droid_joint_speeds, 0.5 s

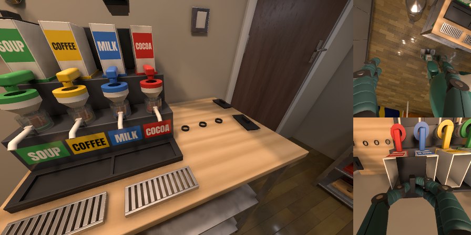R joints 116 51 -79 65 99 -98 -32, 592 -187 393, 16 -6 -99, 31 95 0, 7, tips 0 -11 145, 12 13 146, -12 12 147. L joints 60 116 -20 131 -54 95 -44, 265 339 362, 0 0 -100, 0 -100 0, 126, tips 0 75 145, 12 -74 147, -12 -74 147. Torso joints 472. Base. Head -38 31. Camera 179 -55 286, 67 -52 -52, -61 -79 0

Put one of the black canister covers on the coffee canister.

[0.11, -0.77, -0.09, -0.96, -0.02, 0.03, -0.19, 1.00, 0.000, 0.000, 0.000, 0.000, 0.000, 0.000, 0.000, 0.000, 0.000, 0.01, 0.02, 0.00, 0.00, 0.01, 0.00, -0.01, 0.00, 0.000, 0.000, 0.000, 0.000, 0.000, 0.000, 0.000, 0.000, 0.000, -0.002, 0.000, 0.000, 0.000, 0.00, 0.00]
